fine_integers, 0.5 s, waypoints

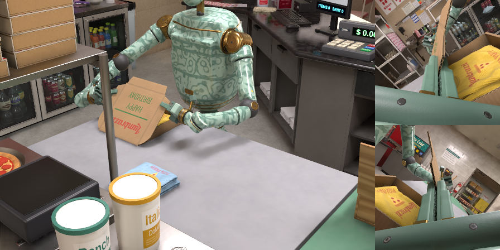R 489 -166 990, -37 87 32, 67 1 74, 2. L 454 139 999, 0 -100 9, -67 -7 -74, 2. Base. Camera 1730 1556 1810, -64 -64 -43, -70 71 -1
48902,-16586,99012,-2000,-14543,-17605,209,45424,13864,99940,6589,-17019,18602,216,0,0,0

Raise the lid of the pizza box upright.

47124,-16860,97671,-798,-15433,-18111,100,43462,13843,98411,5641,-18150,19147,58,3,-22,-3
